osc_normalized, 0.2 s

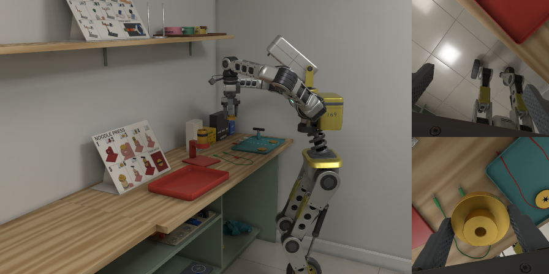R 415 -411 223, -1 0 -100, -82 -57 1, 66. L 428 232 386, 0 0 -100, 0 -100 0, 110. Base. Camera 455 2168 757, 4 -97 -25, -100 -4 -1

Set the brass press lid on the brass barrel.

[0.238, 0.240, 0.096, 0.004, -0.010, 0.366, 0.01, 0.000, 0.000, 0.000, 0.000, 0.000, 0.000, -1.00, 0.000, 0.000, 0.000]
